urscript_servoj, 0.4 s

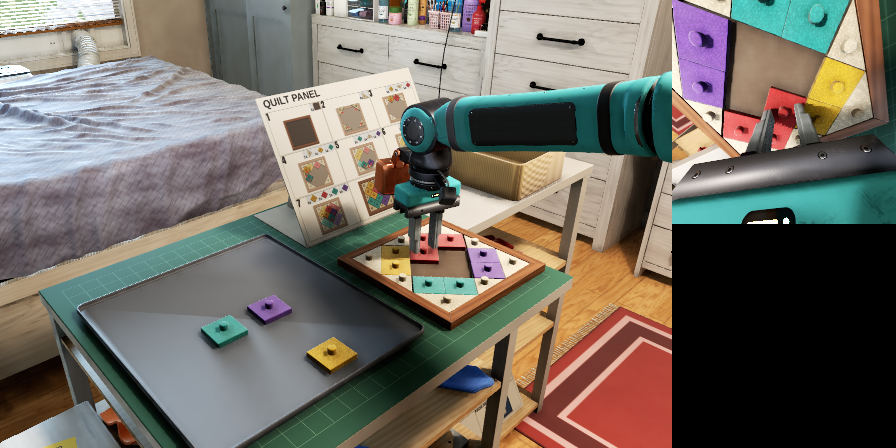R joints 0 9 96 0 75 11, 740 3 895, 0 0 -100, 19 98 0, 30. Camera 92 699 1411, 71 -54 -45, -61 -79 -1
servoj([-0.0058, 0.1497, 1.6838, -0.0027, 1.3009, 0.1992])
rq_move(186)

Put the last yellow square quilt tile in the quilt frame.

servoj([-0.1009, 0.1068, 1.6860, -0.0035, 1.3411, 0.2944])
